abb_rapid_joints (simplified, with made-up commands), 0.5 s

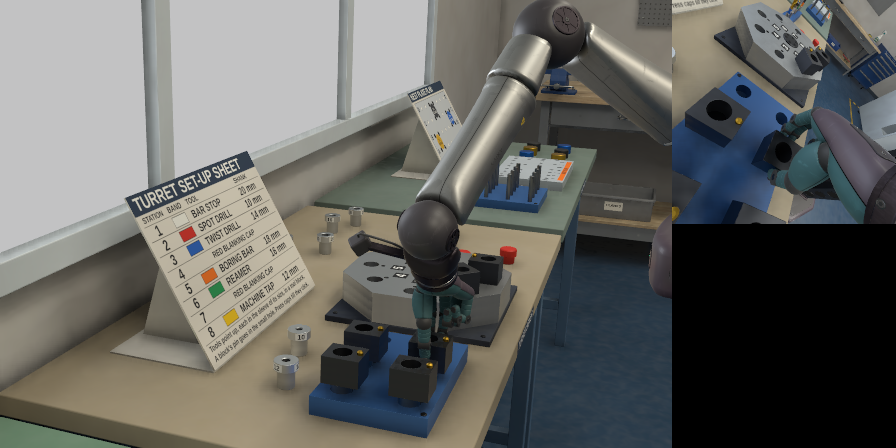R joints -32 61 31 83 128 -82 -17, 415 304 80, 0 0 -100, 17 -99 0, 42, tips 15 18 124, 24 75 125, 6 75 125, -10 40 62, -21 40 56. Torso joints 741. Base. Camera -32 1379 590, 48 -84 -27, -87 -50 2
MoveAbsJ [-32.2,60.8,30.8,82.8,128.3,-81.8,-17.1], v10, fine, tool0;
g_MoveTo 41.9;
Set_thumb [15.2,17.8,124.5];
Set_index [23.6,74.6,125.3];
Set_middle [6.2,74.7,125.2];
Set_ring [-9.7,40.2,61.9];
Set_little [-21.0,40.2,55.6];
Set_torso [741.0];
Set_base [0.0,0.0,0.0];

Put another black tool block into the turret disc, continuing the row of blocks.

MoveAbsJ [-24.1,47.1,34.3,94.3,121.8,-78.7,-32.3], v200, fine, tool0;
g_MoveTo 26.9;
Set_thumb [18.2,52.7,113.3];
Set_index [21.9,55.2,120.3];
Set_middle [5.6,55.3,118.3];
Set_ring [-9.7,41.0,57.1];
Set_little [-21.3,41.2,52.2];
